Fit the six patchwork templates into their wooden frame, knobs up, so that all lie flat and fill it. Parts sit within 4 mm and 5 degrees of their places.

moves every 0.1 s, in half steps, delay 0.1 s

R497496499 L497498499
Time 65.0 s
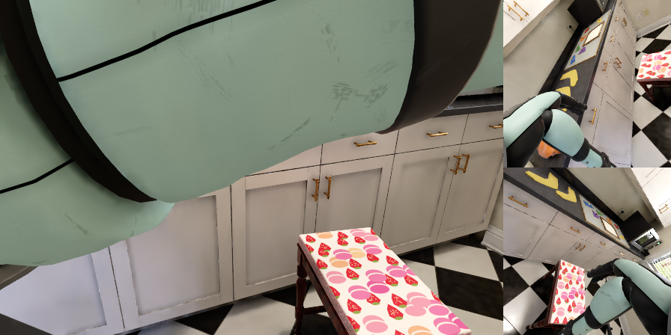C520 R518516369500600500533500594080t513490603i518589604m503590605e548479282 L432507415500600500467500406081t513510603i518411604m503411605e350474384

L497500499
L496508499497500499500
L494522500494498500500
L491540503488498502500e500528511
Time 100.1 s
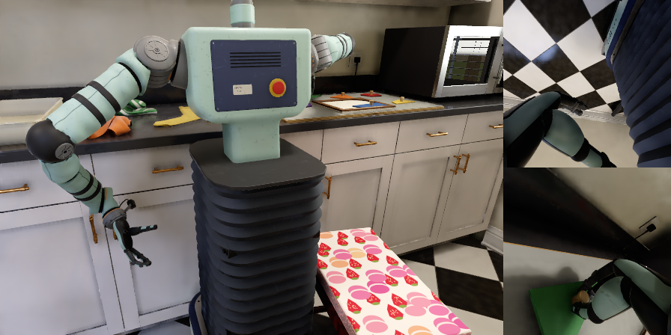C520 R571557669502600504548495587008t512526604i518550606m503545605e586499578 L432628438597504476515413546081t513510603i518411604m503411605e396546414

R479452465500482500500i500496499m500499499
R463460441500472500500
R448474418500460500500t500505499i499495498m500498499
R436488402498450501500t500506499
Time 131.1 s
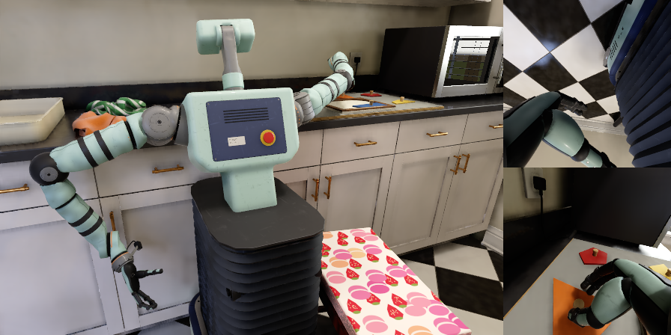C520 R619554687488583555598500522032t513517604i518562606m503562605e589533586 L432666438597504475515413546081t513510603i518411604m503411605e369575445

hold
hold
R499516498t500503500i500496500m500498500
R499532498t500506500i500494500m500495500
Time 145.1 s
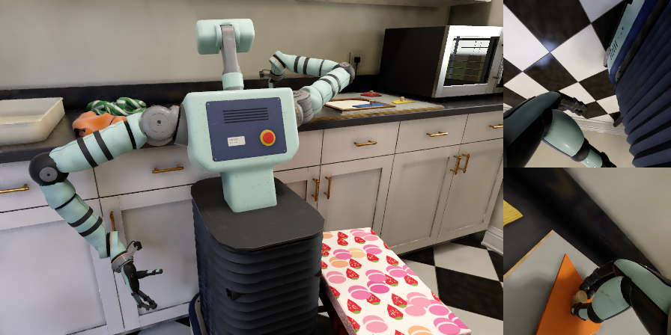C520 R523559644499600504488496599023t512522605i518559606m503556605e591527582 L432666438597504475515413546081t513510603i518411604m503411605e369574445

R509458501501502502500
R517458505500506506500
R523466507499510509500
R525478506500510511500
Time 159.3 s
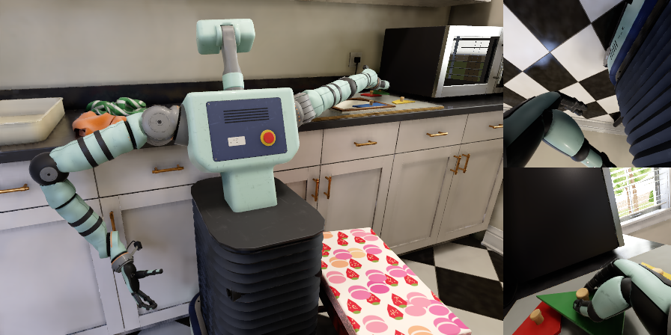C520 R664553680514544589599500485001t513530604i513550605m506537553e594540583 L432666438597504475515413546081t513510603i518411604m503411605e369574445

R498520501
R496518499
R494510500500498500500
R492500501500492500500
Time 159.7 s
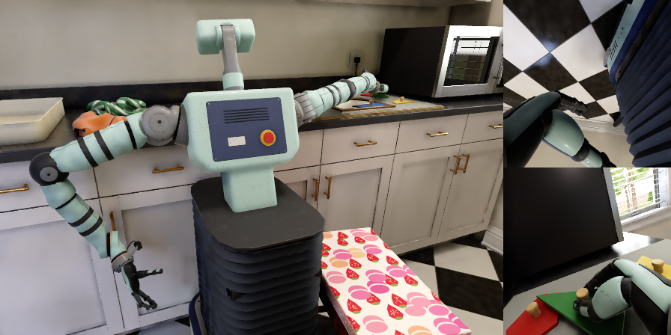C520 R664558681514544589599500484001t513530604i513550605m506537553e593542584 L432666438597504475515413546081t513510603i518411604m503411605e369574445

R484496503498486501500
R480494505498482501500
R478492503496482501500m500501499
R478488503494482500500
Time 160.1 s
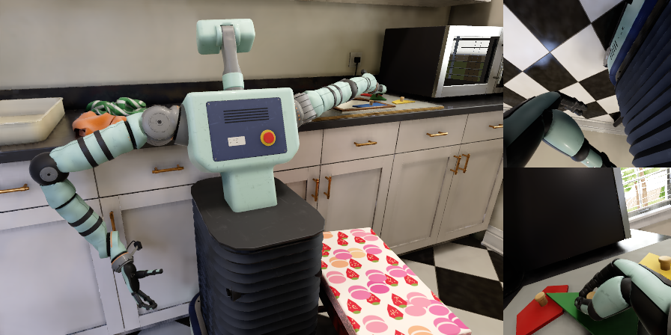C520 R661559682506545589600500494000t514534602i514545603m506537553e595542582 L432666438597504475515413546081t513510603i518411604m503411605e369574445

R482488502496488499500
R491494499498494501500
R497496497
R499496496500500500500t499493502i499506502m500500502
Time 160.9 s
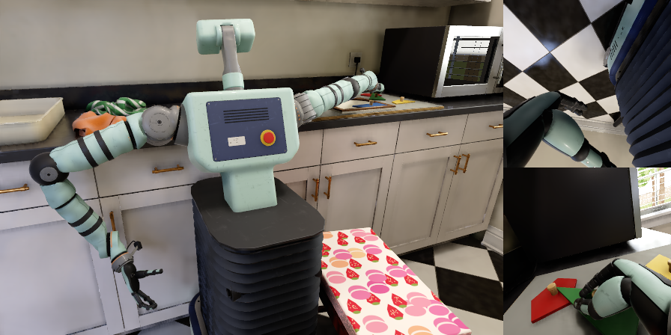C520 R657558683498549587600500503000t513532604i513548605m506536560e596540581 L432666438597504475515413546081t513510603i518411604m503411605e369574445

R499494498t500494500i500504500
R499490498t500488500i499511499m499500501
R499486496t500483500i499517500
R498482494t500482500i499518500
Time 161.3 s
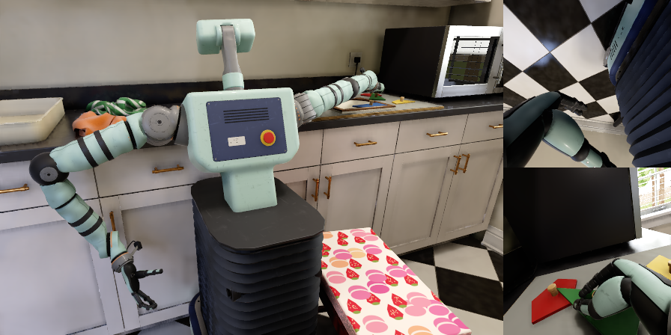C520 R657557683498549587600500503002t513528604i514550605m505537562e596540581 L432666438597504475515413546081t513510603i518411604m503411605e369574445

R499482492t500481500i500518500
R499488492t500481500i500518500
R500494494500502500500t500481500i500518500
R501496491498502501500t500484498i500516498
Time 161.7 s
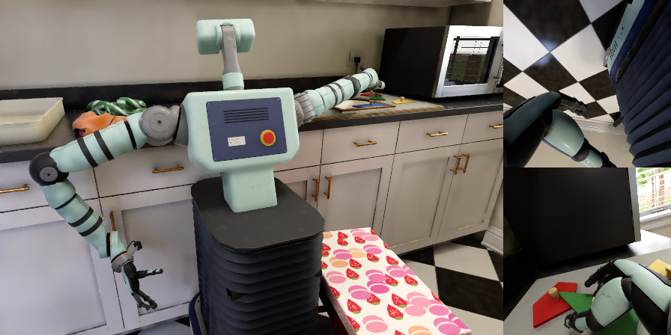C520 R657555682498549587600500502036t513506605i513573606m505537563e596538580 L432666438597504475515413546081t513510603i518411604m503411605e369574445

R500496487497504499500t500490498
R501496485497506499500
R500494483496506501500
R502494480496506501500t500499500
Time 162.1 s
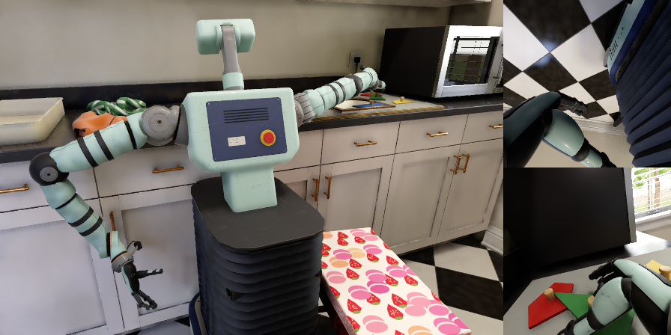C520 R658555680501550587600500499059t513490603i513589604m505537563e598537578 L432666438597504475515413546081t513510603i518411604m503411605e369574445

R502496480496506499500
R502496480496506499500
R500496481496506501500
R502496480496508501500
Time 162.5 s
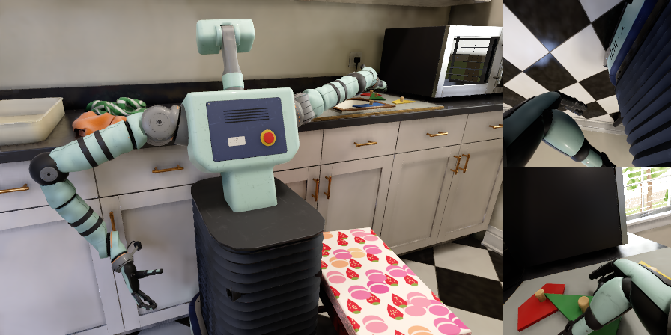C520 R659555677505553585600500494061t513489603i513589604m505537563e600534574 L432666438597504475515413546081t513510603i518411604m503411605e369574445

R501496485496506501500
R502496487498504501500
R500496489498504501500
R499496492
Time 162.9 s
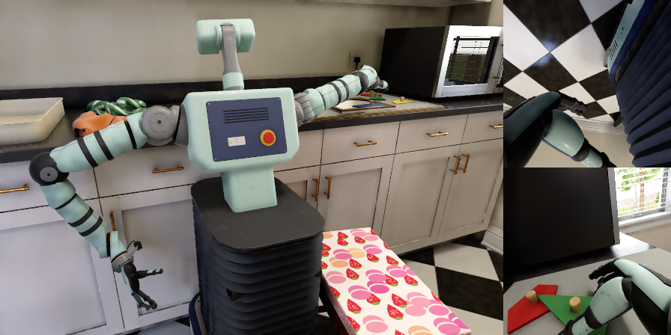C520 R659555673509555583599500490061t513489603i513589604m505537563e602533571 L432666438597504475515413546081t513510603i518411604m503411605e369574445

R500498494
R501504496
R499508496
R499512496
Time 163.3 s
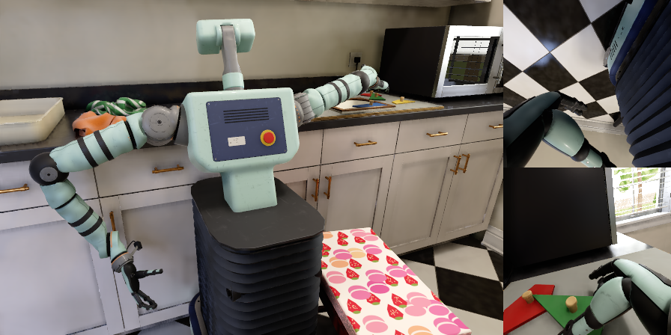C520 R659555672509556583599500489061t513489603i513589604m505537563e602533571 L432666438597504475515413546081t513510603i518411604m503411605e369574445

R499516496
R499516498
R499510498
R499506498
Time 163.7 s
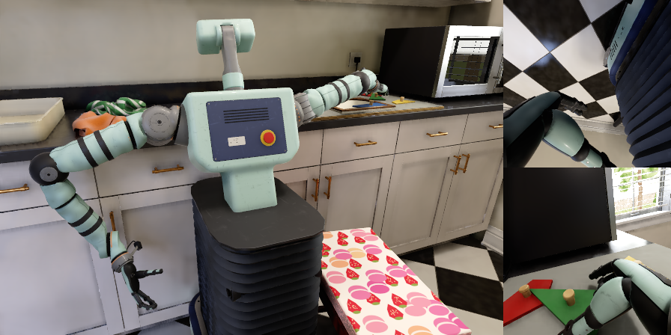C520 R659559672509555583599500489061t513489603i513589604m505537563e602533571 L432666438597504475515413546081t513510603i518411604m503411605e369574445

hold
R499498496
R499496496
hold
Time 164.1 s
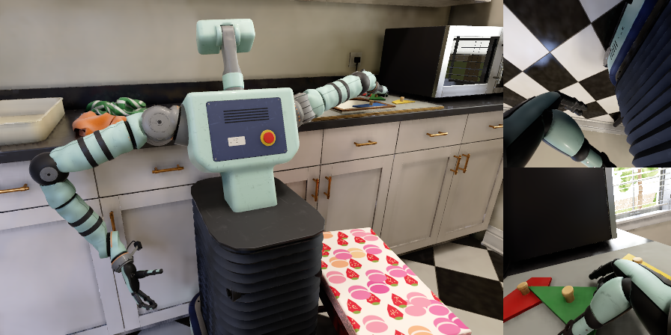C520 R659561672509556583599500489061t513489603i513589604m505537563e602534571 L432666438597504475515413546081t513510603i518411604m503411605e369574445

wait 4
R499494498
hold
hold
R499496496t501502501i503497502m500498500
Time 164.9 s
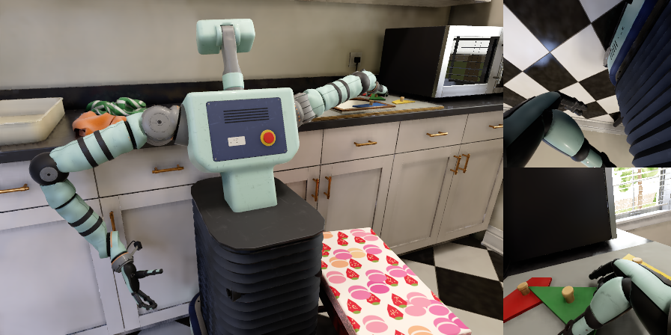C520 R659560672509556583599500489061t513489603i513589604m505537563e602534571 L432666438597504475515413546081t513510603i518411604m503411605e369574445

Rt498501500m500499502
Rt497508502i503495502
Rt498509502i503494502m500500502
Ri503495502m500500502
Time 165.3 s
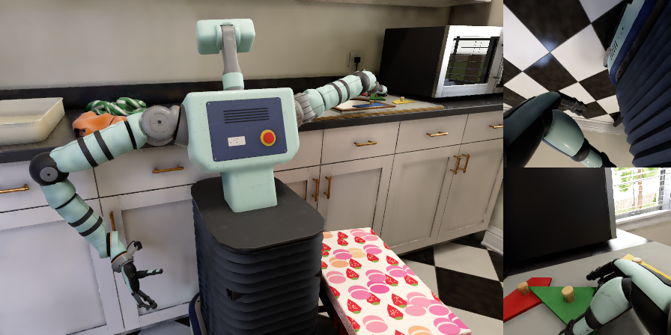C520 R659560672509556583599500489053t511494604i516584606m505535565e602534570 L432666438597504475515413546081t513510603i518411604m503411605e369574445

Ri502496501
Rt500504500i501497500m500499501
Rt500504500i500497500m500499501
Rt500504500i500495501m500499501
Rt501505500i500494501m500499502
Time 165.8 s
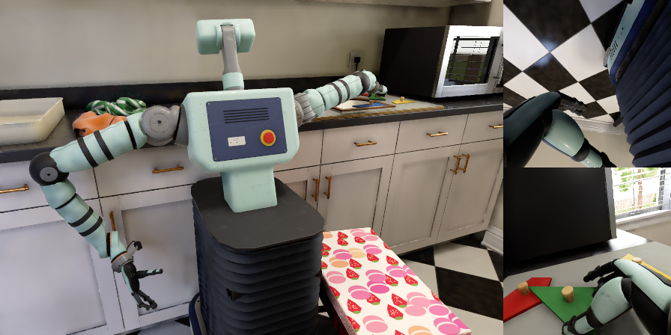C520 R659560672509556583599500489041t511502606i518577607m505535567e602534570 L432666438597504475515413546081t513510603i518411604m503411605e369574445

Rt501505500
Rt501505500i500499500
Rt501506500i500499500m500499502
R499496498500502500500t501506500m500499502
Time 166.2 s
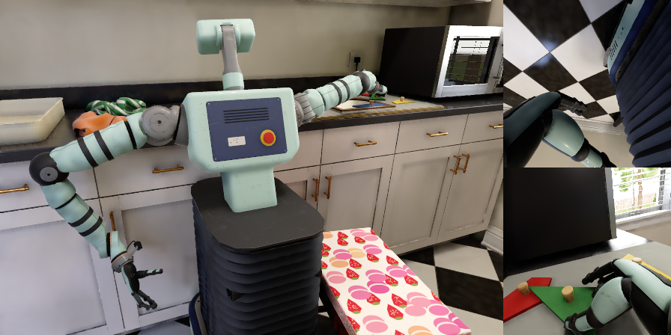C520 R659560672509556583599500489032t512508606i518573608m505534569e602534570 L432666438597504475515413546081t513510603i518411604m503411605e369574445

R500496500502502499500t501506499m500499502
R501496502504500499500i500499500m500500502
R501496502504500499500t500504499m500500503
R501496502506502498500
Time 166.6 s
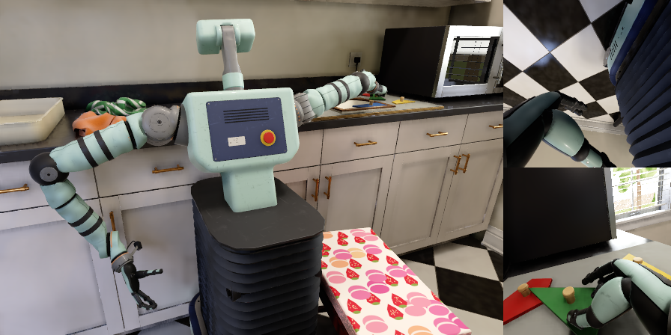C520 R659560673510554583599500488025t513515605i518572608m505533571e602534571 L432666438597504475515413546081t513510603i518411604m503411605e369574445

R501494504508502497500i500499500m500499502
R501494504506502500500m500499502
R501496502506502500500m500499502
Ri500499500m500500502
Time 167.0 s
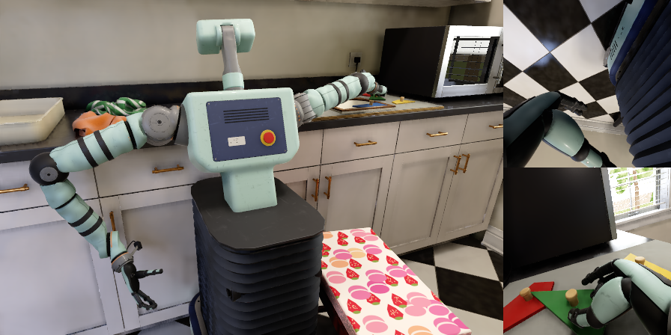C520 R660560674512550586599500486022t513516604i518571608m505532575e602535572 L432666438597504475515413546081t513510603i518411604m503411605e369574445

R500496500502500499500m500500503
hold
Rm500500502
Rm500500502
Rm500500502
Rt507500500i500504499m500499502
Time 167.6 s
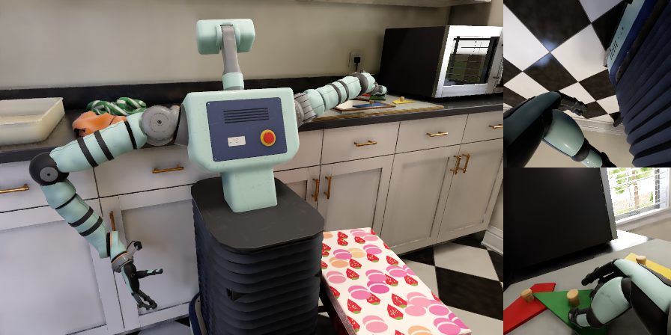C520 R660560675512549586599500486021t513517604i518570608m505532579e602535572 L432666438597504475515413546081t513510603i518411604m503411605e369574445

Ri500499499m500499502
Rt506500500i500498500m500500502
Rt505500500i499495500m500500502
Rt505500500i500496500m500500503
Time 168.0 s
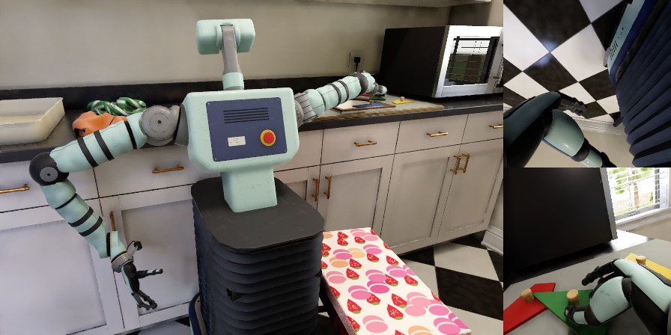C520 R660560675512549586599500486021t519516604i518569607m505531581e602535572 L432666438597504475515413546081t513510603i518411604m503411605e369574445

hold
Rm500500502
Ri500498499m500500503
hold
Rm500501503
Ri499497499m500501503
hold
Rm500501502
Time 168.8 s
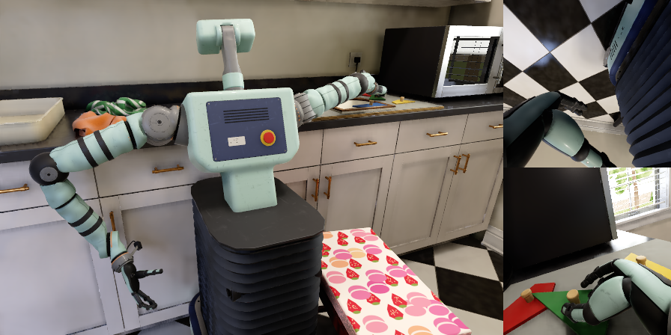C520 R660560675512549586599500486018t524516605i518563606m505532589e602535572 L432666438597504475515413546081t513510603i518411604m503411605e369574445

Ri500499500
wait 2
R500496500
hold
R499498503
R499498503
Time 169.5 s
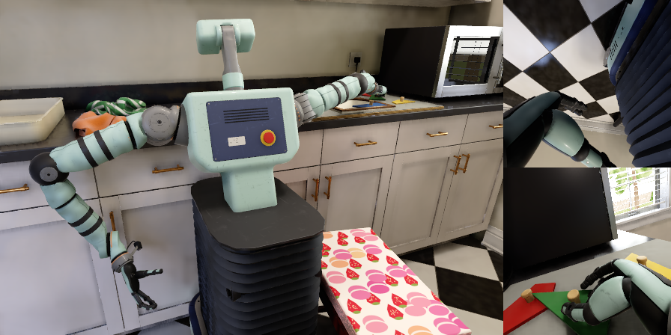C520 R660560675512549586599500486018t524516605i517561606m505533590e601535573 L432666438597504475515413546081t513510603i518411604m503411605e369574445

R499498504
R501498504502502499500
R501498502
R499498503
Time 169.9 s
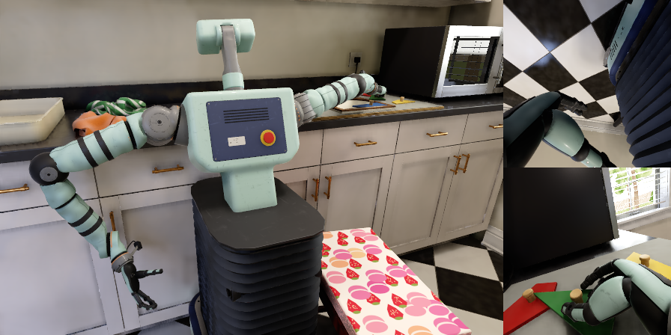C520 R660560676513549586599500486018t524516604i517561606m505533590e600536575 L432666438597504475515413546081t513510603i518411604m503411605e369574445

R499496503
R501496502
hold
hold
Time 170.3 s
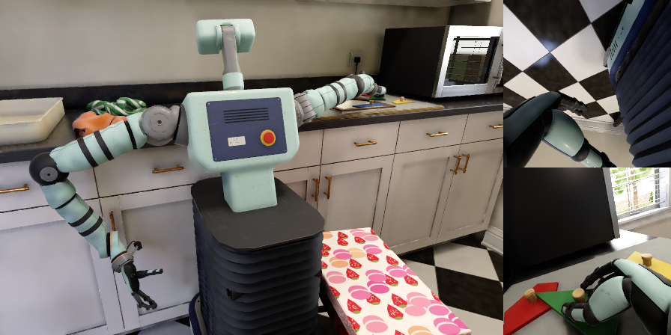C520 R660561677513548587599500485018t524516604i517561606m505533590e599537576 L432666438597504475515413546081t513510603i518411604m503411605e369574445

hold
R498498501
R499500504
R499500504
R501498502
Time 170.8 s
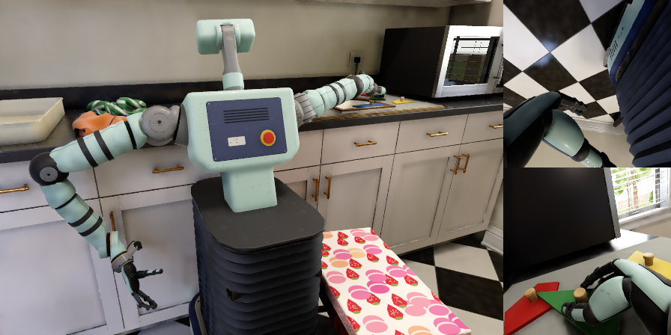C520 R660561678513548587599500486018t524516604i517561606m505533590e598538577 L432666438597504475515413546081t513510603i518411604m503411605e369574445

hold
Rm500500501
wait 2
Rt492506501i501496500
hold
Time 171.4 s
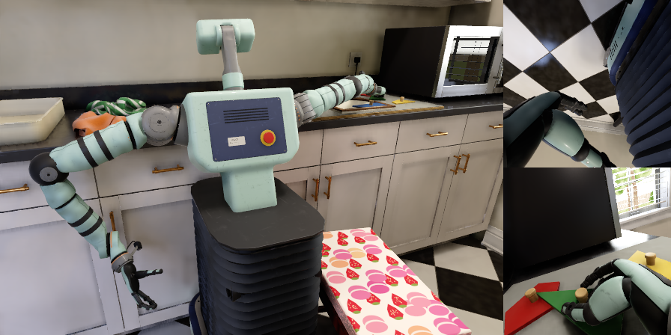C520 R660561679513548587599500485017t524517605i517561606m505532590e598539578 L432666438597504475515413546081t513510603i518411604m503411605e369574445

Rt493506501
Rt498507500i500496500
Rt500508499
Rt501509499i500496500m500501500
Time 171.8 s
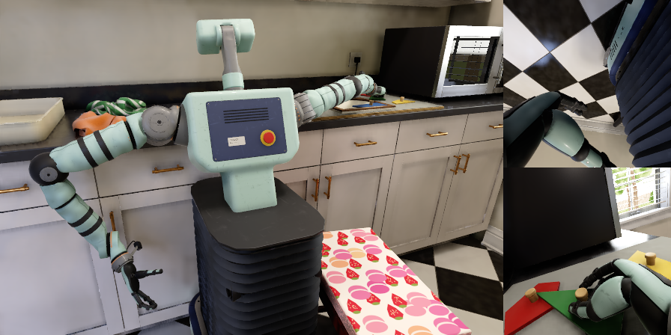C520 R660561679513548587599500485007t516525606i518556606m505532590e598539578 L432666438597504475515413546081t513510603i518411604m503411605e369574445

Rt501508499i500496500
Rt501508499i500496500
Rt501509498i500496500
Rt501511497
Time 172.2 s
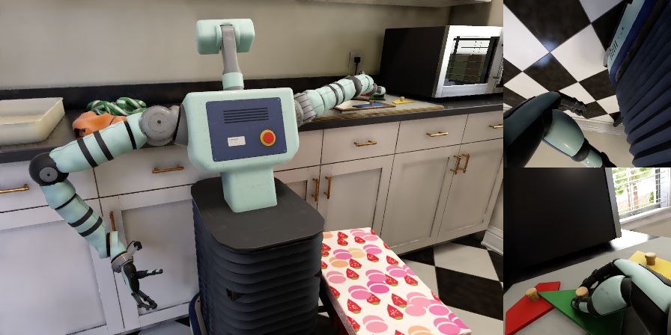C520 R660561679513548587599499485000t517531605i518552606m505533590e598539578 L432666438597504475515413546081t513510603i518411604m503411605e369574445

Rt502513496m500498499
Ri500496500
Rt502512496
R504498501
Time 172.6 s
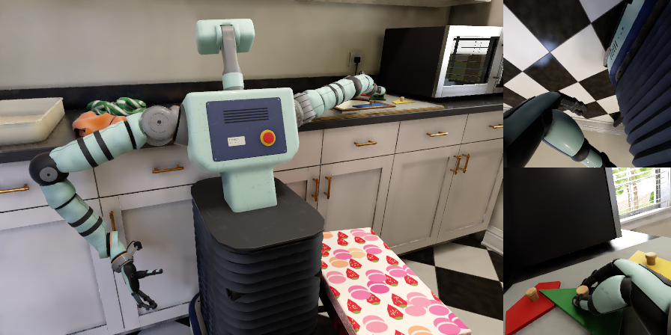C520 R660561679513549586599499486000t517534605i519554607m504533590e598539579 L432666438597504475515413546081t513510603i518411604m503411605e369574445

R506498504501496502500
R505498507501490502500
R501498508500486500500
R494498506502484499500t500499500
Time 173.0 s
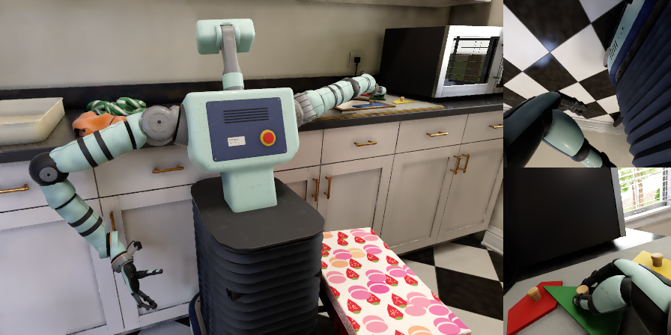C520 R661561680508549587600500491000t517534605i519554607m505532589e596541581 L432666438597504475515413546081t513510603i518411604m503411605e369574445

R484496503502482499500t500499499
R479496501500480500500
R479496501500480500500t501502498
R485496499502484499500t502505497i500497499
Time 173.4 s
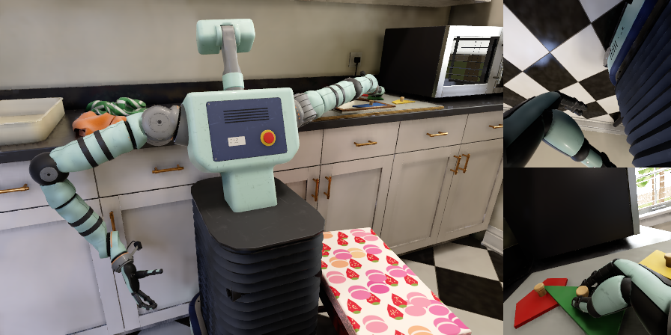C520 R657561682496549587600500504000t516531604i519552607m505531589e598540579 L432666438597504475515413546081t513510603i518411604m503411605e369574445

R487496498503488501500t502507498
hold
Rt501503501
hold
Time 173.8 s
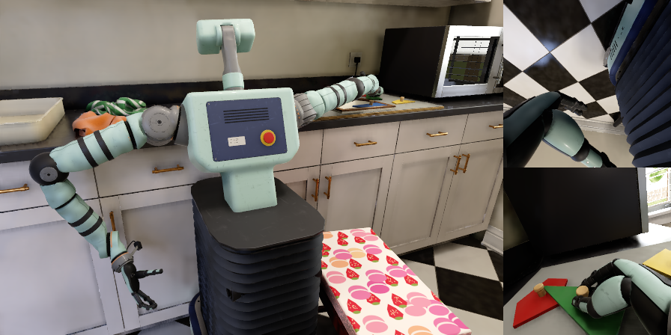C520 R655561682490548587599500511000t517532604i519552607m505531589e599540577 L432666438597504475515413546081t513510603i518411604m503411605e369574445

hold
Rt501506499
Rt501508498
R495496498500498500500t501510496
R489496498500494500500t501510495
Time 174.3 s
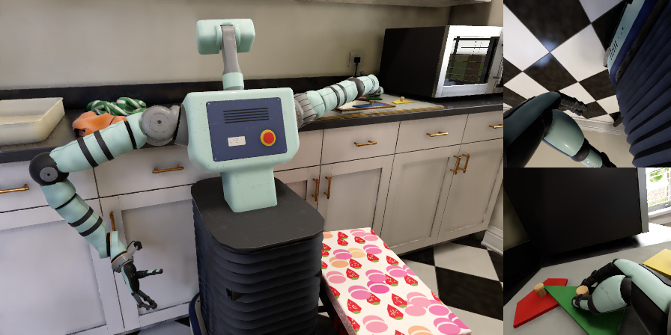C520 R655561682490548587599500512000t517533605i519553607m505531589e600540577 L432666438597504475515413546081t513510603i518411604m503411605e369574445

R482496498500490500500t502509495i500495499
R478496499498488501500t502510494
R480494498496488499500
R479490501491488499500
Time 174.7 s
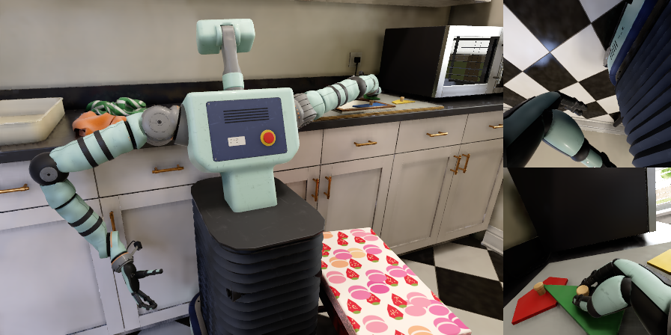C520 R651561682483550585598500519000t517534603i520553607m505532589e601538575 L432666438597504475515413546081t513510603i518411604m503411605e369574445

R479488501489488498500
R478486499490488497500
R478484497490486497500t498502502
R478486497489486498500t497506501
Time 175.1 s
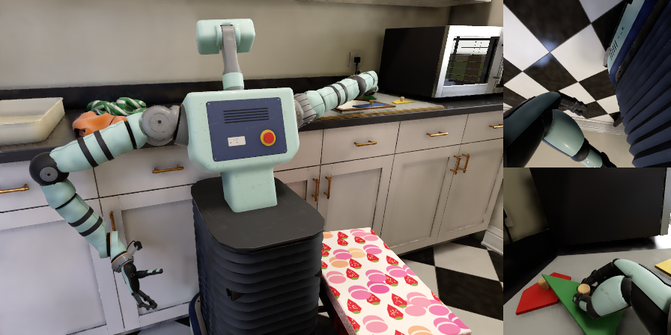C520 R647560682477557579596500528000t518535602i520553607m505532589e600537575 L432666438597504475515413546081t513510603i518411604m503411605e369574445

R482490496490490497500
R488492496495494498500t498506499
R492492496500496500500
Rt501506497
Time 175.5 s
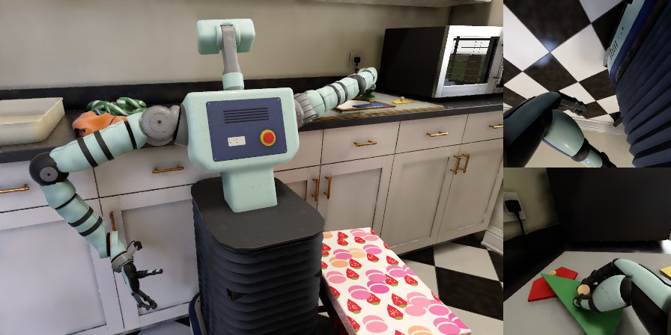C520 R643558682473562574594500535000t515534605i520553607m505532590e600536575 L432666438597504475515413546081t513510603i518411604m503411605e369574445

hold
R501496497500500500500
hold
hold
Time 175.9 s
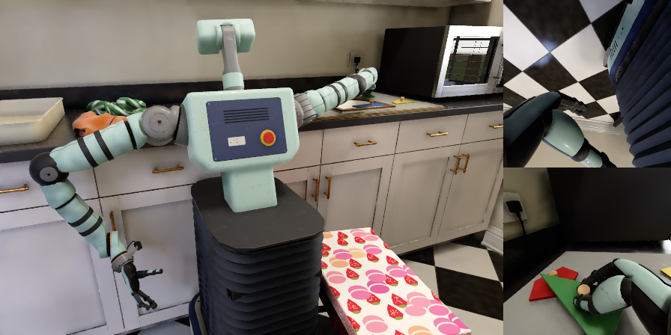C520 R643558682472561574594500535000t516534604i520553607m505532590e600536575 L432666438597504475515413546081t513510603i518411604m503411605e369574445

R501494497500504500500
R506492498500508500500
R510490499499514498500
R515490499497520499500
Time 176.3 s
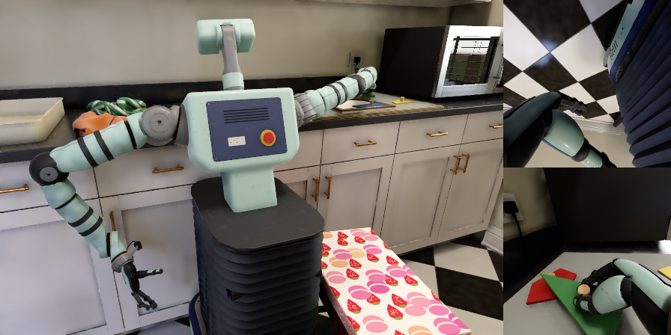C520 R644558682476562575595500531000t516534604i520553607m505532589e600536575 L432666438597504475515413546081t513510603i518411604m503411605e369574445

R517494500498522501500
R515498501500520500500
R508502499497512499500
R501508497495504498500
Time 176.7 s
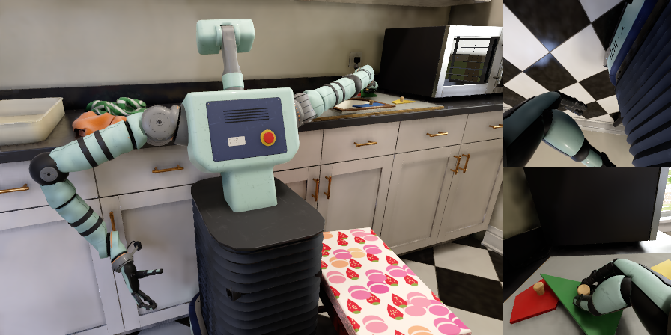C520 R648558683487563577599500517000t516534604i520553607m505532589e597537578 L432666438597504475515413546081t513510603i518411604m503411605e369574445

R497510499493500498500
R497510499491500499500
R496506499495494498500
R494500502499486498500
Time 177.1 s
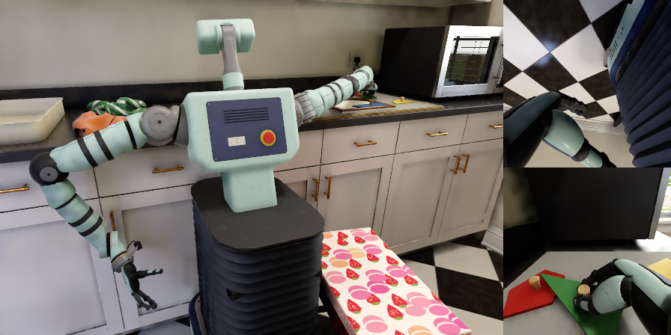C520 R648561683487567573599500517000t516534604i520553607m505532589e595538581 L432666438597504475515413546081t513510603i518411604m503411605e369574445

R489496500500480500500
R480496498500476500500
R474492498497474499500
R473490497496474499500
